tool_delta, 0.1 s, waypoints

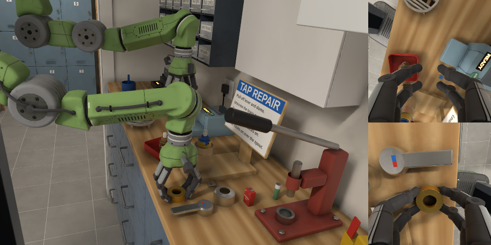R 9 459 616, 1 100 0, -95 1 -31, 34, tips 18 -24 147, 18 26 146, -18 25 147, -18 -26 147. L 7 314 956, 0 100 0, 74 0 67, 27, tips 18 21 147, 18 -21 147, -18 -22 147, -18 22 147. Base. Camera 477, 2 39 92, 100 -6 0

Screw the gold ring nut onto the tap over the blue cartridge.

R500500500500499501473t500516494i500477492m500477491r500524491 L500500500500499500501t500500499i500500500m500501499r500499499 B500500500
